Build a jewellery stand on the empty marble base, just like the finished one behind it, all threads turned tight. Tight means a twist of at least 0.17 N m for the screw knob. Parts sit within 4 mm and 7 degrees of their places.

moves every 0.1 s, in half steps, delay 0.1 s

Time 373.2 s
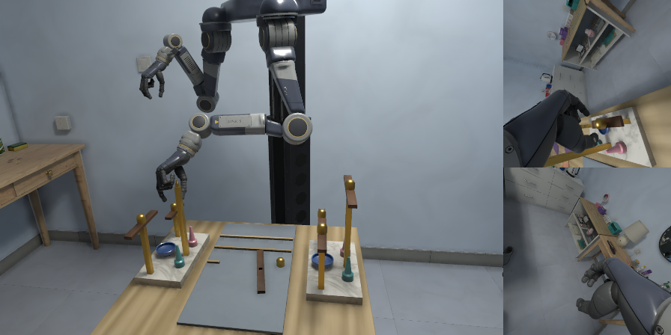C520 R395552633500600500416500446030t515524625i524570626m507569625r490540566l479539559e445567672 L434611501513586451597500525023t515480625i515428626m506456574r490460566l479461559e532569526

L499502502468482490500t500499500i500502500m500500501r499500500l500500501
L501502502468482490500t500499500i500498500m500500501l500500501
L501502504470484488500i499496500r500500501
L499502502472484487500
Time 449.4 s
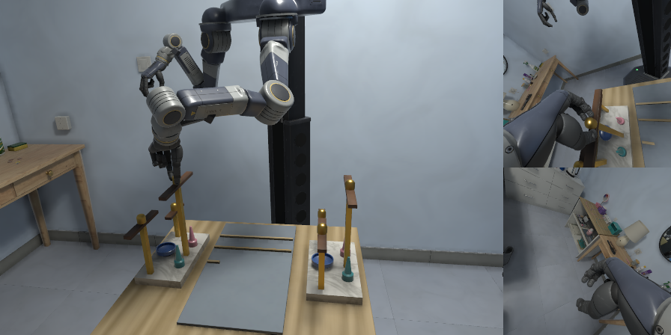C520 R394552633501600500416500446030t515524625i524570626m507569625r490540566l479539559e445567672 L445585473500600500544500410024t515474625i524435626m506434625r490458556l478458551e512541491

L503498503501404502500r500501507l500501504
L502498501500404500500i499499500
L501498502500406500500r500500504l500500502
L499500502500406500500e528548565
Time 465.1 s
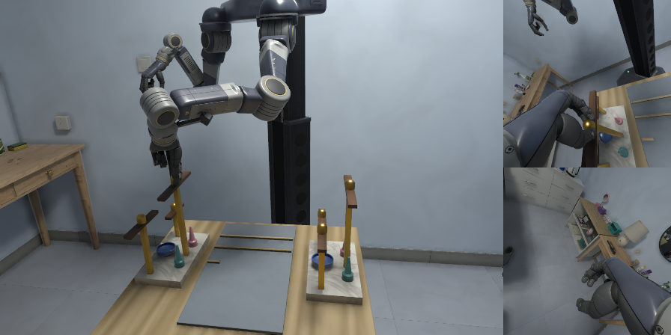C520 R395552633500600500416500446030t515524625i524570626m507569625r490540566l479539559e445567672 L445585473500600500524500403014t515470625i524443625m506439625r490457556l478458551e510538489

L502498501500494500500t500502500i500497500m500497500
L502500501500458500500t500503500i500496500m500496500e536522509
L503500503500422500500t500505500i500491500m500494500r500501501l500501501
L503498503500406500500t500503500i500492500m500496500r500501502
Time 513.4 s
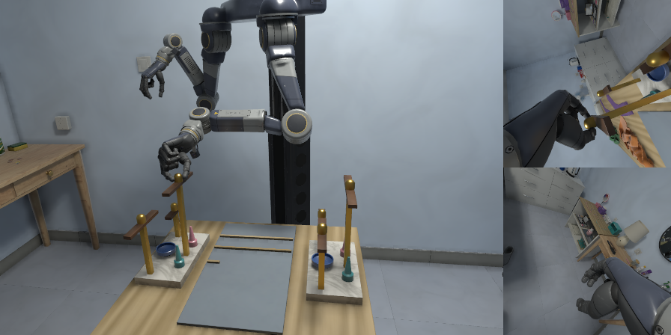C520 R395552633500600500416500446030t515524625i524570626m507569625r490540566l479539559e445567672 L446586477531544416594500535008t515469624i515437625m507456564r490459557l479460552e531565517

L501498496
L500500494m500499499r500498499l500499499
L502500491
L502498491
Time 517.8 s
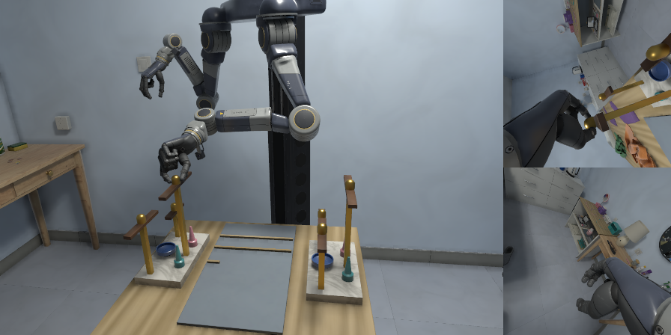C520 R394552633501600500416500446030t515524625i524570626m507569625r490540566l479539559e445567672 L445586475518544412598500521007t516469624i516438625m507456563r490458557l478459551e536562514

L509498502500534500500
L507498502500530500500t503472488i505528487r500499499
L501498502500506500500t501481493i503521492m500500499l500500499
L496498501500480500500t500488497i502515495r500499499
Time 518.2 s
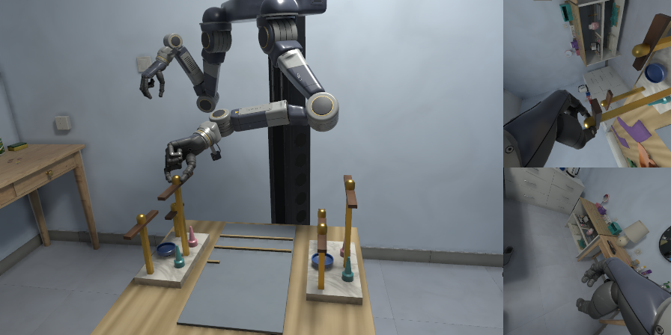C520 R395552633500600500416500446030t515524625i524570626m507569625r490540566l479539559e445567672 L446586474499544410600500499006t517467623i516437625m507455563r490457556l478458551e548553507

L497498503500476500500t500487496i503517494
L499498502500484500500t501482494i504520492
L501498502500492500500t501481494
Li503520493m500500501
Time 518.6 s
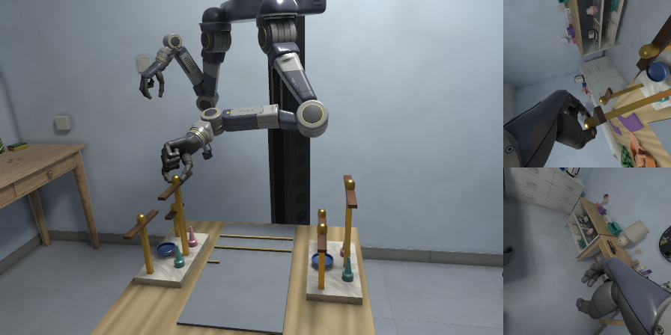C520 R394552633501600500416500446030t515524625i524570626m507569625r490540566l479539559e445567672 L445586475512544411599499514008t517469624i516437625m507455562r490457555l478458550e542559511

Li502519493l501500501
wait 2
Lt500484495i502517494
Lt500493498i501507498
Lt500501500i500499500
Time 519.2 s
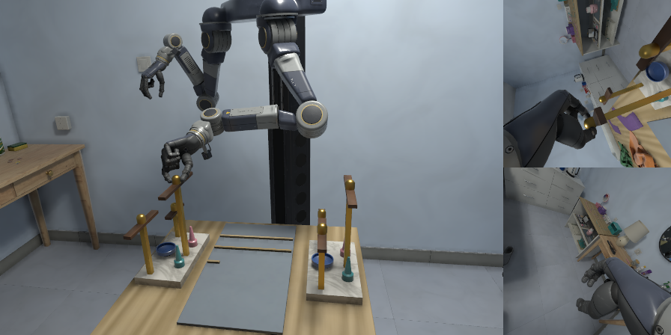C520 R395552633500600500416500446030t515524625i524570626m507569625r490540566l479539559e445567672 L445586475513544411599499514008t516469624i515437625m507455563r490457556l478458551e541559511

Lt500502500i500498500
Lt500503500i500498500
Lt500504500i500497500
Li500497500
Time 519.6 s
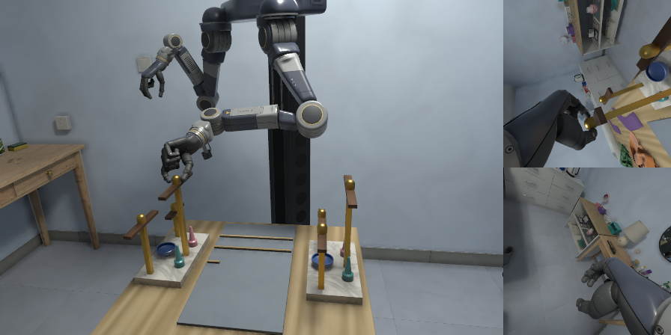C520 R395552633500600500416500446030t515524625i524570626m507569625r490540566l479539559e445567672 L445586475513544411599500514012t516472624i515434625m507455563r490457556l478458551e541559511

L502500499t500503500m500501504r500501502l500501501
Lt499502500m500502507r500502506l500501503
Li500499500m500502507r500501504l501503504
Lm500500503r500503504l501502505
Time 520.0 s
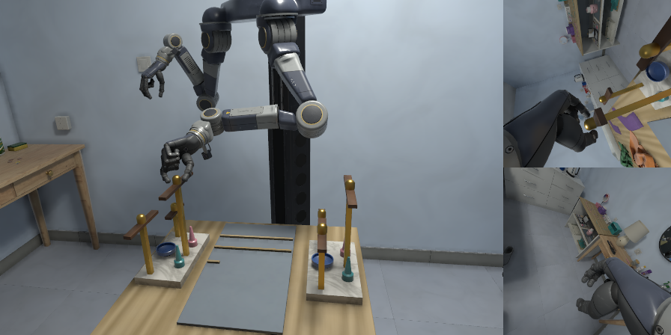C520 R395552633500600500416500446030t515524625i524570626m507569625r490540566l479539559e445567672 L445586474513544411599500514016t516475624i515431625m507457568r490458559l478459553e541559511

Lm500500502r500502504l500500503
L502498501499498502500m499500502l500500503
L500498500499488502500l500500503e479512506
L498498501500478500500m500500502r500500502l501500502
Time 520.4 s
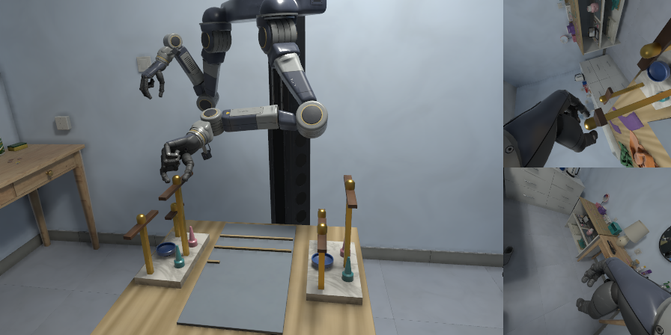C520 R395552633500600500416500446030t515524625i524570626m507569625r490540566l479539559e445567672 L445586474514544411599501516017t515476624i515431625m506457571r490460564l478461558e541559512

L496500501500472500500m500500502
L498500501500474500500m500499502
L501500502500484500500r500499501l500500501
Lm500499501
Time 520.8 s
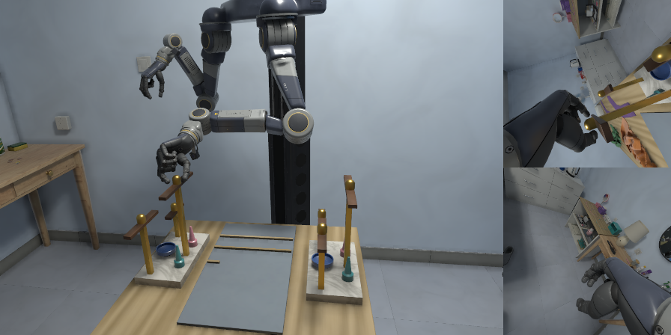C520 R394552633500600500416500446030t515524625i524570626m507569625r490540566l479539559e445567672 L445586474530544416594500534017t515476624i515431625m506457573r490460565l479461559e532565516

hold
hold
hold
hold
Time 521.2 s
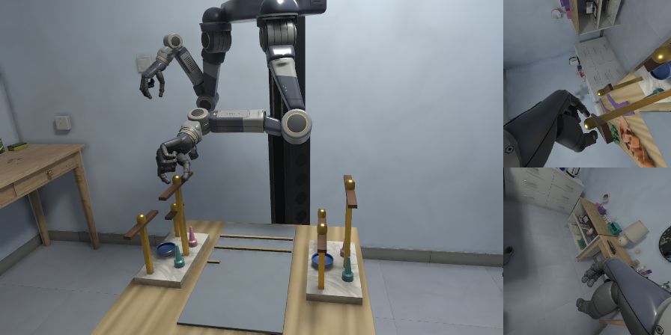C520 R395552633500600500416500446030t515524625i524570626m507569625r490540566l479539559e445567672 L445586474531544416594500535017t515476624i515431625m506456574r490460566l478461560e531565517

Lt500497500i500504500
Lt500496500i500505500
Li500505500
Lt499496500i500505500
Li500505500
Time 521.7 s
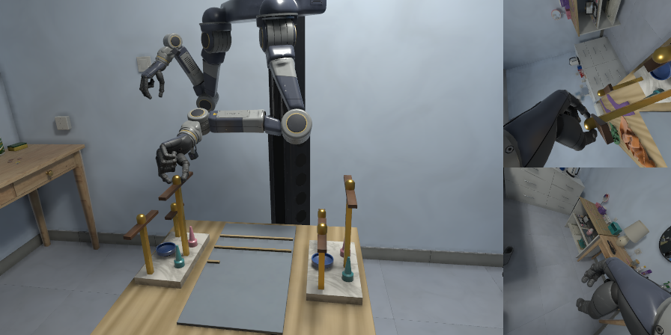C520 R395552633500600500416500446030t515524625i524570626m507569625r490540566l479539559e445567672 L445586475531544416594500535012t516472624i515435626m506456574r490460566l478461560e531565517

Lt499500500i500502500
Lt501488497i502513496m500500499r500500498l500500498
Lt503475491i504524490m500500497r500500497l501500497
Lt504467486i506531485r500500497
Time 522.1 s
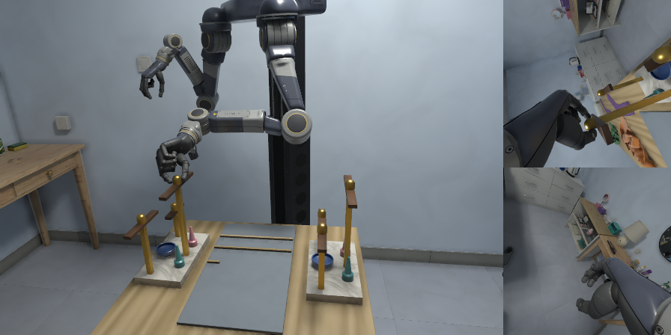C520 R395552633500600500416500446030t515524625i524570626m507569625r490540566l479539559e445567672 L445586475531544416594500535009t515471624i515438625m506456574r490460565l478461559e531565517

Lm500500497r500500497l501499497
Lt503468486i506532484m500500497r500500497
Lm500500497r500500497l500500498
Lt502475491i504525489m500500497r500500497l500500498
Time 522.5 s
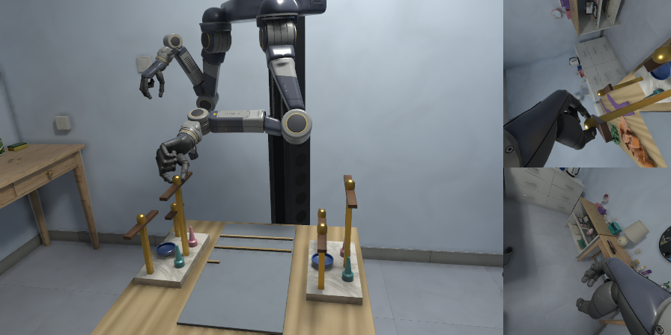C520 R395552633500600500416500446030t515524625i524570626m507569625r490540566l479539559e445567672 L445586475531544416594500535007t516469624i516438625m506456570r490460561l479460556e531565517

Lt501481494i503520493m500500497l500500498
Lt502478492i502523490m500500497r500499497l500499498
Lt502474490i501526488m500500497l500499498
L502500499499502498500t503471488i502529486m500500497l500499498
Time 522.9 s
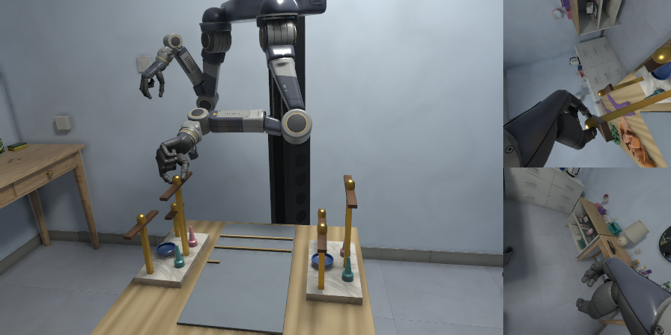C520 R395552633500600500416500446030t515524625i524570626m507569625r490540566l479539559e445567672 L445586475531544416594501535007t516470624i519439626m506456566r490460558l479460553e531565517

L502500499499512498500t503468486i503531484m500499498r500499499
L504498501500522500500t503475491i504524490m500499498l500499499
L509498502501528502500t502483495i502516494m500499498r499499499l500499499
L509496502500530500500t502485496i502514496r499499499
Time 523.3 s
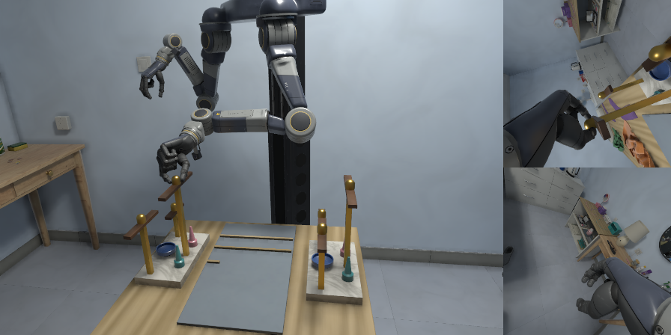C520 R394552633501600500416500446030t515524625i524570626m507569625r490540566l479539559e445567672 L445586474521544413597500524008t516470624i515439625m507455563r490458556l478458551e538562514

L507498502500528500500t502484495i503516494r500499499
L506498500500526500500t501485496i502516495m500500501
L504498501500516500500t501487496r500499500
hold
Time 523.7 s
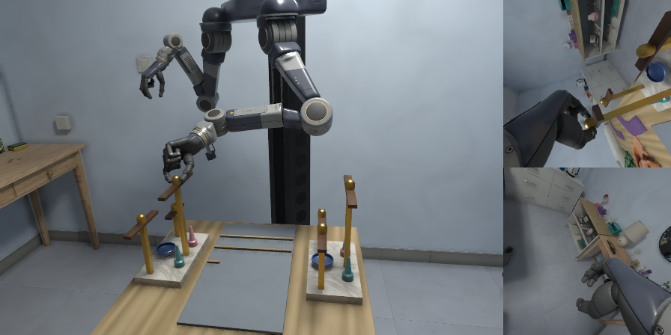C520 R395552633500600500416500446030t515524625i524570626m507569625r490540566l479539559e445567672 L445586474505544410600500505008t516469624i515437626m507455562r490457556l478458550e546556509

hold
hold
Lt500494498i501509497
Lt500501500i500501500
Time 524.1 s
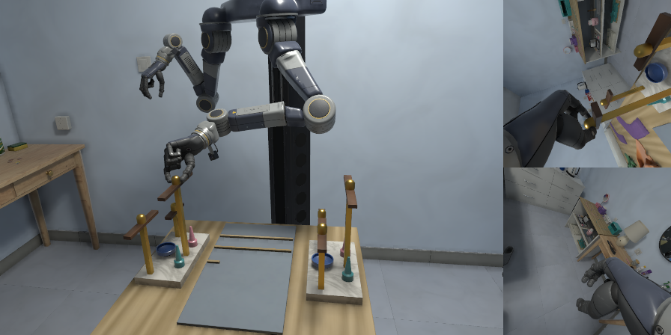C520 R395552633500600500416500446030t515524625i524570626m507569625r490540566l479539559e445567672 L445586474503544410600500503008t516468624i515437626m507455563r490457556l478458550e546555509

Lt500501500i500498500
Lt500502500i500497500
Lt500503500i500497500
Lt500506500i500494499m500500502r500501502l500501501
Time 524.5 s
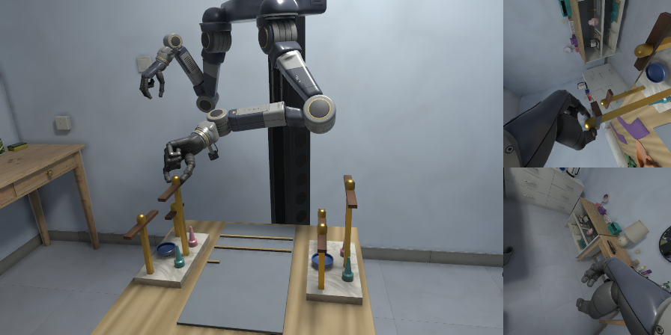C520 R395552633500600500416500446030t515524625i524570626m507569625r490540566l479539559e445567672 L445586475503544410600500503012t516471624i515434626m507455563r490457556l478458550e546555509

Lt499504500i500496499m500502506r500500504l501503503
L502500501i500498500m500502507r500501504l501503504
Lt499500501i500501500m500501507r500502506l501501506
Lt499500501m500500502r500502505l500500505
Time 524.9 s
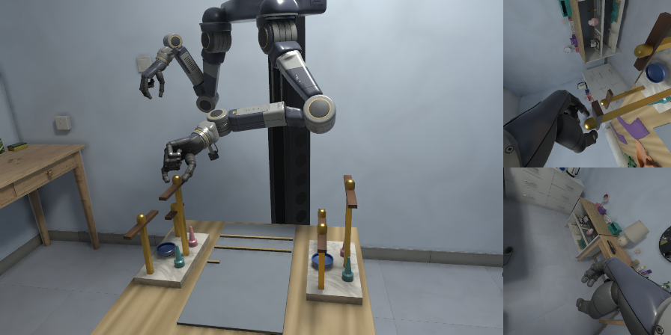C520 R395552633500600500416500446030t515524625i524570626m507569625r490540566l479539559e445567672 L445586475503544410600500503017t516475624i515429626m507457569r490458560l479461554e547555509

Lm500500502r500500503
Lm500500502r500500502l500500502
Lt500504500i500497500r500500502
Lt500513500i500488500m500500502
Lt500515500i500486500
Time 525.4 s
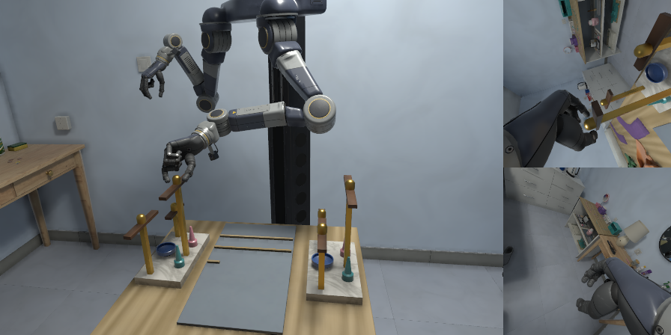C520 R395552633500600500416500446030t515524625i524570626m507569625r490540566l479539559e445567672 L445586475503544410600500503018t515476625i515430625m507457573r490459565l478461559e547555509

hold
hold
hold
hold
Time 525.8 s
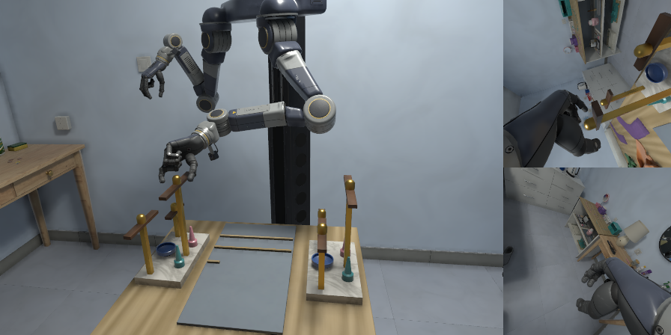C520 R395552633500600500416500446030t515524625i524570626m507569625r490540566l479539559e445567672 L445586475503544410600500503039t515491625i515416625m507457574r490459566l478461559e547555509

hold
L502496501
L502488501
L503476503
L514460513
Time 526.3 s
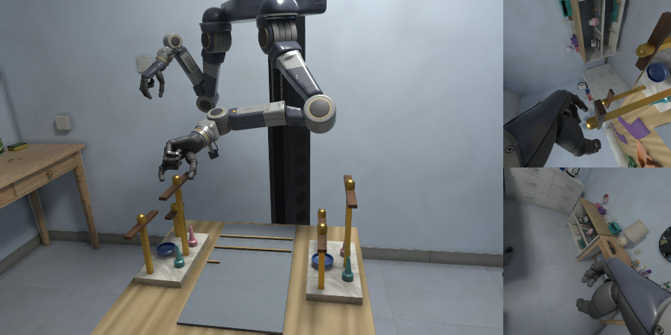C520 R395552633500600500416500446030t515524625i524570626m507569625r490540566l479539559e445567672 L445583475503544410600500503039t515491625i515416625m507457574r490459566l478461559e547555508

L526446526
L541440543
L550442553500500500500
L552448552
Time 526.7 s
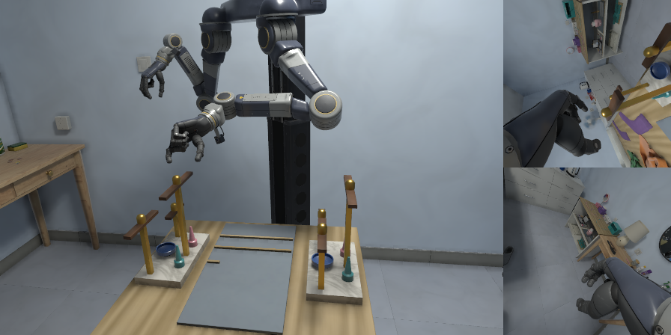C520 R395552633500600500416500446030t515524625i524570626m507569625r490540566l479539559e445567672 L453571483502544410600500502039t515491625i515416625m507457574r490459566l478461559e553551508

L546454545e523476492
L532468533e509474481
L518482520e501482481
L508492508e499492490
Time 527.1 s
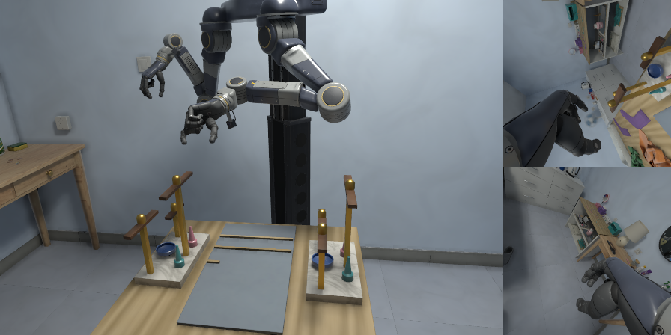C520 R395552633500600500416500446030t515524625i524570626m507569625r490540566l479539559e445567672 L460564491502544410600500502039t515491625i515416625m507457574r490459566l478461559e556546505

Le499498496
L502498501
hold
hold
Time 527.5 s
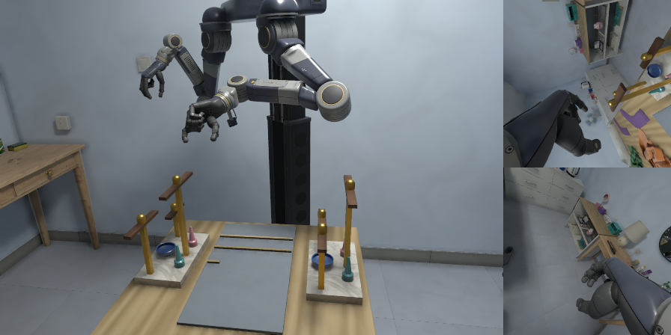C520 R395552633500600500416500446030t515524625i524570626m507569625r490540566l479539559e445567672 L461563491502544410600500503039t515491625i515416625m507457574r490459566l478461559e556546505

hold
hold
hold
hold
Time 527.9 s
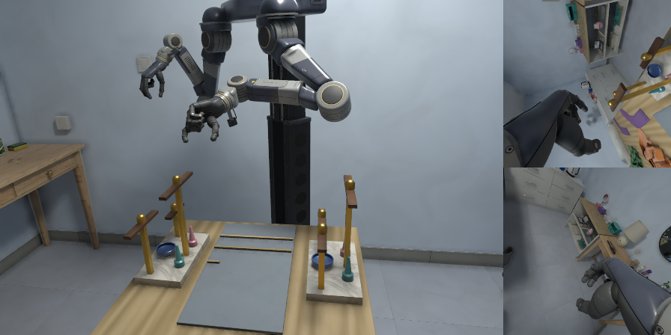C520 R395552633500600500416500446030t515524625i524570626m507569625r490540566l479539559e445567672 L461563491503544410600500503039t515491625i515416625m507457574r490459566l478461559e556546505

hold
hold
hold
hold
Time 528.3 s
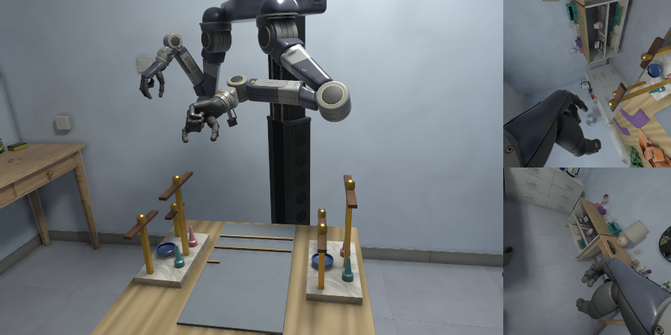C520 R395552633500600500416500446030t515524625i524570626m507569625r490540566l479539559e445567672 L461563491503544410600500503039t515491625i515416625m507457574r490459566l478461559e556546505

done
